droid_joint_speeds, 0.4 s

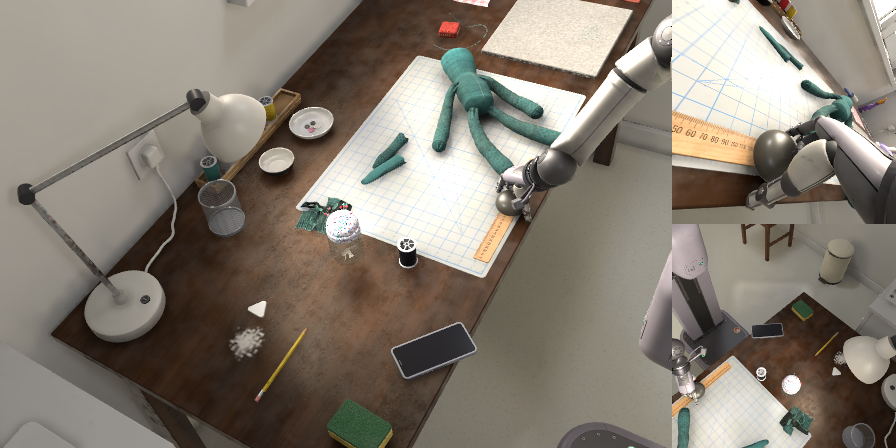R joints 136 50 4 122 37 45 -57, 447 -298 17, 0 0 -100, 86 -51 0, 60, tips 13 -11 103, 13 89 104, 5 36 63, -8 34 55. Torso joints 703. Camera 108 692 1155, 43 -51 -75, -85 -51 -13

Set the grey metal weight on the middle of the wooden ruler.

[0.42, -0.10, -0.17, 0.14, 0.28, -0.06, -0.15, 0.25, 0.000, 0.000, 0.000, 0.000, 0.000, 0.000, 0.000, 0.003, 0.000, 0.000, 0.000, 0.000, 0.000]
